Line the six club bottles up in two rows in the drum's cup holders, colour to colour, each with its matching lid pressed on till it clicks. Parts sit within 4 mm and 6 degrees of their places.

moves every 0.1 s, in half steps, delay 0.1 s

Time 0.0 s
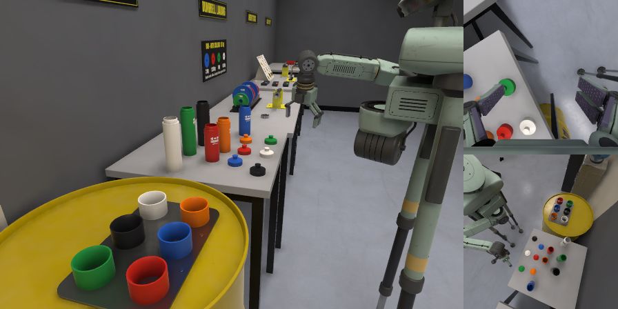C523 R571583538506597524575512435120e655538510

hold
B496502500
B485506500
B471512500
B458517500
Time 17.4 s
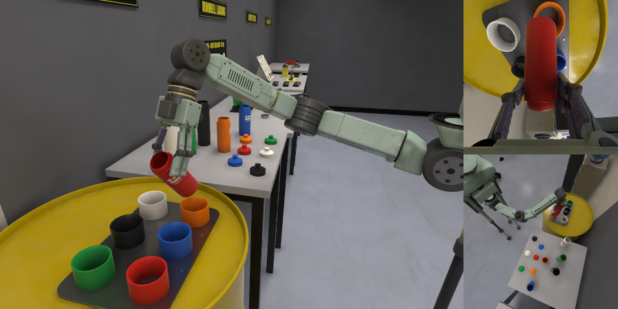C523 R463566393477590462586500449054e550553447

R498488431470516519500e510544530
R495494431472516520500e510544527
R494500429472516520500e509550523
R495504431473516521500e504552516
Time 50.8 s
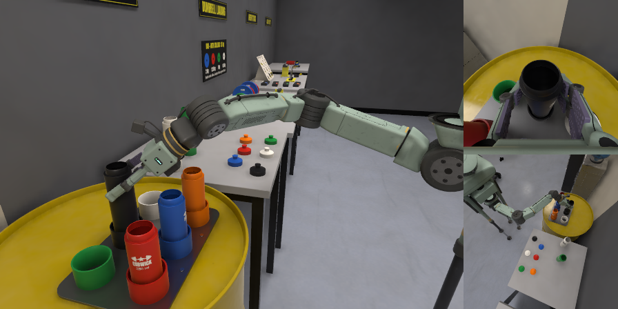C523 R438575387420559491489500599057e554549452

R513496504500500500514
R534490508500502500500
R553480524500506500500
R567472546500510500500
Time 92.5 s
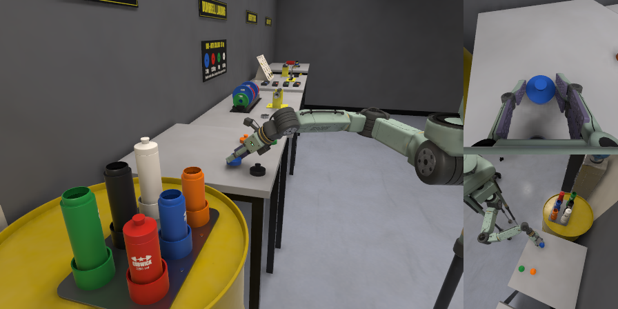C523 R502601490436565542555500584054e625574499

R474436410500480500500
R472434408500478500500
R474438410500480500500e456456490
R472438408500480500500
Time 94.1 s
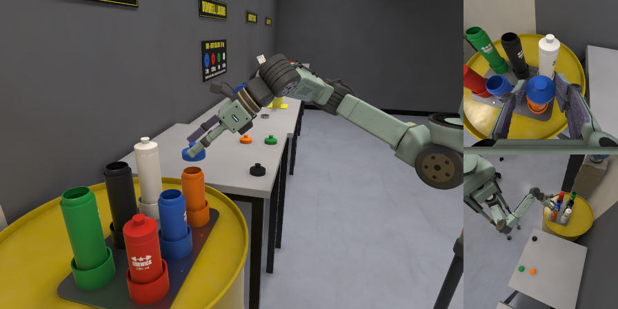C523 R478560409424565501500500600054e578546478

R468518393499478501500
R469522400499480501500
R477520421499486501500e461504459
R485516446499492501500e476498471
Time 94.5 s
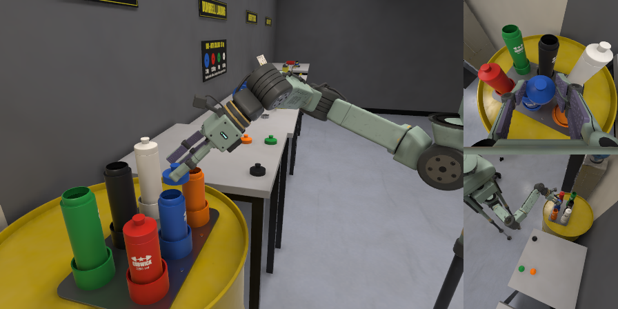C523 R471564384425565488484500599054e565547467

R494508475e489500486
Re496504496
hold
hold
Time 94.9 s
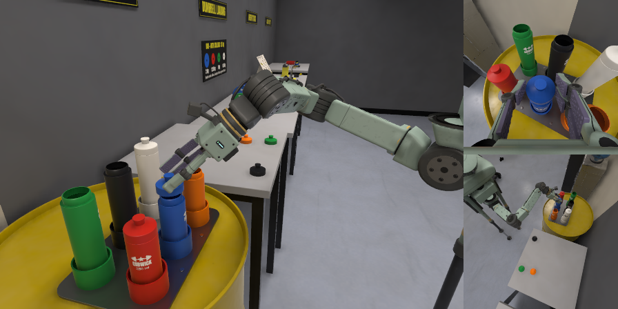C523 R469565379425564486482500598054e561547463

hold
hold
R500506500
R500512500
R499522501
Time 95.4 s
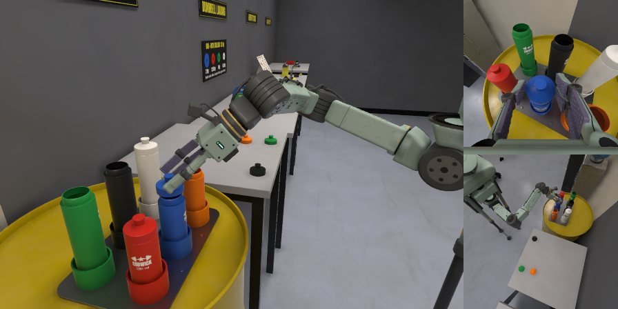C523 R469566379425564486482500598054e561548463

R500528500
R500532500
R499532501
R497530500
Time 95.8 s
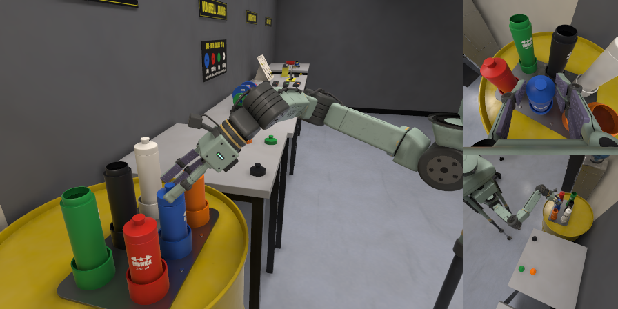C523 R469571379425564486482500598054e561551464

R497540500
R496540501
hold
R494540500
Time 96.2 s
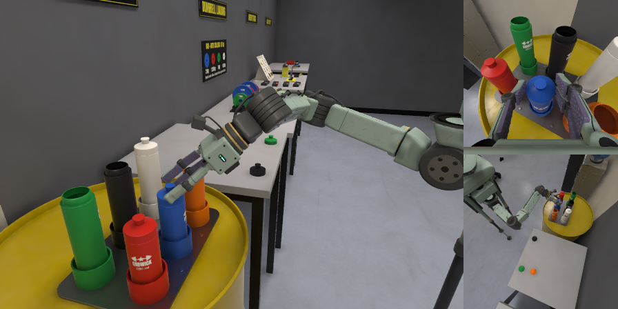C523 R470571379422561485482501598054e562552465

hold
R494536500
R497522500
R499506501504500490510
R499502501
hold
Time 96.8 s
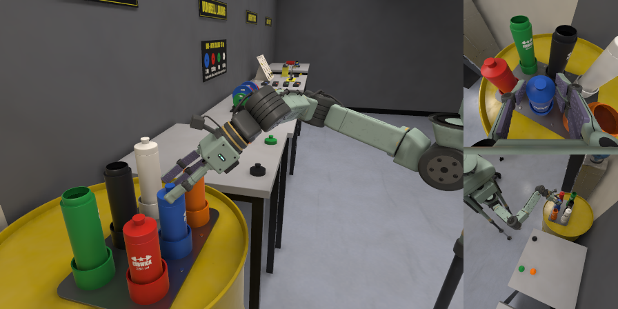C523 R470571379423562485482501598054e561552464

hold
R503496500500500500514
R513480507500502500500
R528464520500504500500
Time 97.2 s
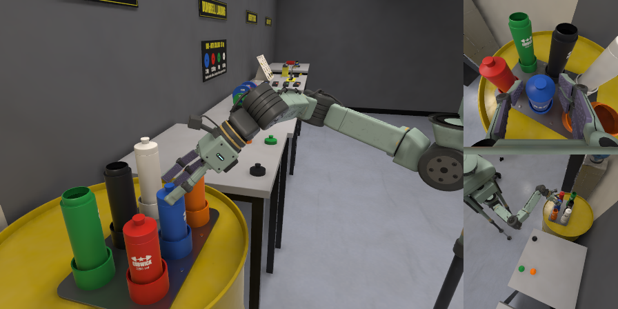C523 R470572380425565486482500598067e561551464

R548454539500510500500e537464528
R563456562500516500500e551462539
R566474579500520500500e557480548
R566494590501522499500e563494553
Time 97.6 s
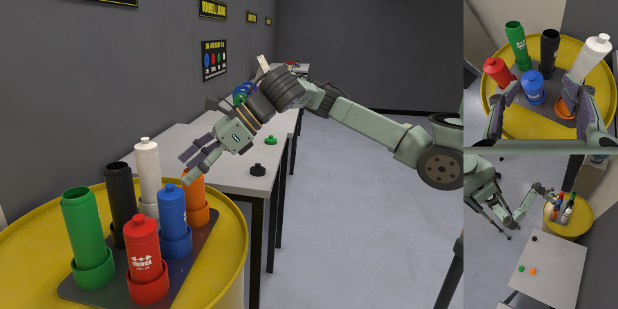C523 R477564386424564490487500599078e568545469

R562512594501522499500e567504555
R557522596500522500500e570514555
R556530600500522500500e574520553
R550536597500522497500e571524548
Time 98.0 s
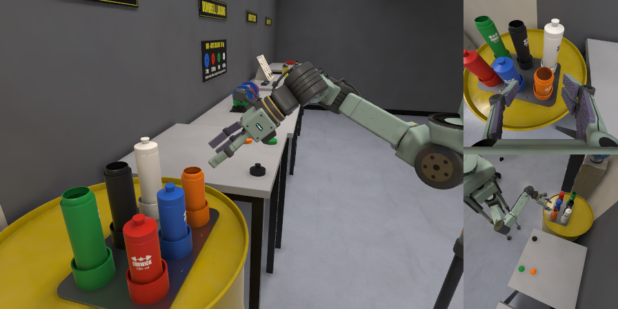C523 R492564407423564504505500600078e583546481

R550540597500524497500e574526545
R550540597500522500500e578524538
R550542597500522500500
R549542596501522499500
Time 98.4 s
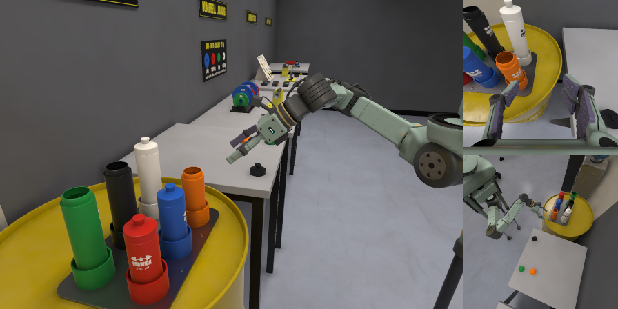C523 R502571425425564514519500598078e599551491

R547544597501522499500
R547544597501522499500
R549544596499524499500
R547544592499522499500
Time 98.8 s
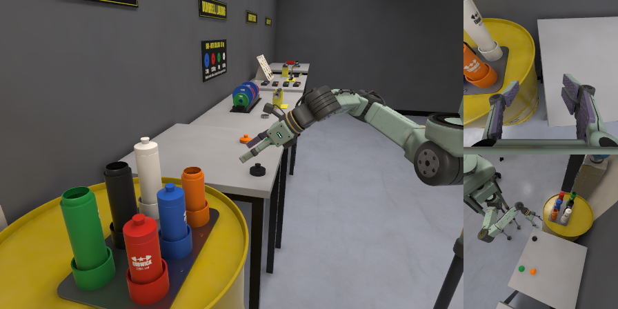C523 R513581448428564527536500593078e617559497

R545546594501522499500
R542542586501520499500
R533534569500514500500
R523526548500508500500
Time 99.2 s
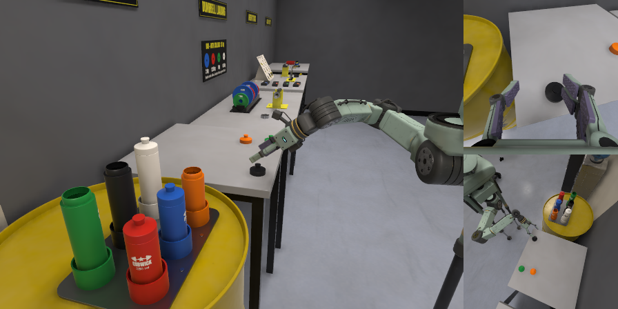C523 R523590468434564538550500587078e634567499

R512512525
R504504507
R500500500500502500500
hold
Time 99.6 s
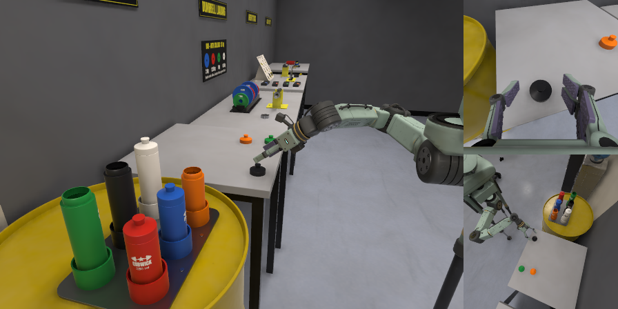C523 R526593474435564540553500585078e640570498

hold
R493516504
R487532507e496508501
R486542509
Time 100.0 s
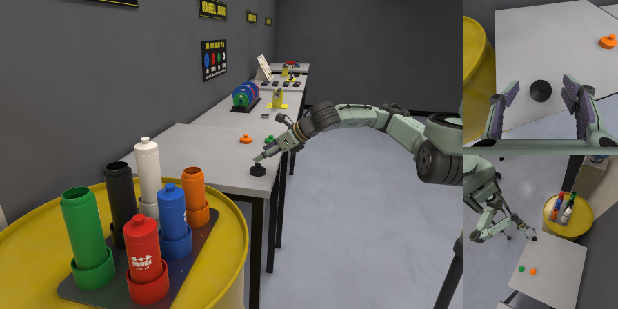C523 R525594475435564541553500585078e640571498

R490542507
R494534503
R497524500500500500462
R500514500
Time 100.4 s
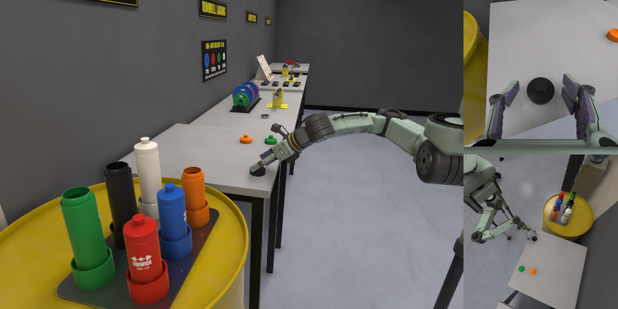C523 R523603476435564541553500585078e639574498

R500506500
hold
R500502500
hold
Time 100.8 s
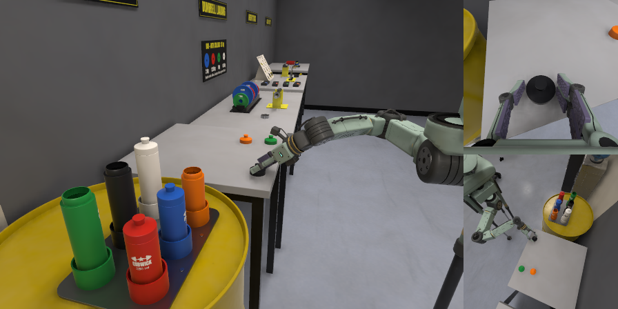C523 R523605476435564541553500585059e639575498

hold
R489488486
R474472469500498500500
R457454452500492500500
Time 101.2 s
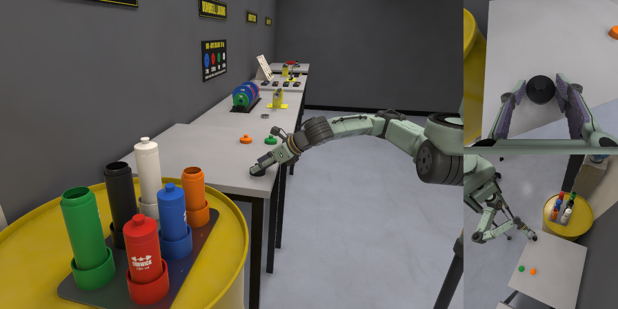C523 R523605476435564541553500585054e638575498

R449444441500488500500
R444436434500484500500
R444436428500482500500
R443438427500482500500
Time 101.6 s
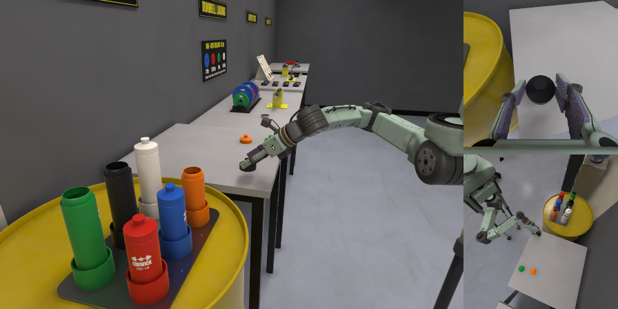C523 R512593463432565536547500588054e622567499

R443440427500484500500
R443440427500484503500
R446442427500484503500
R446442424500482500500
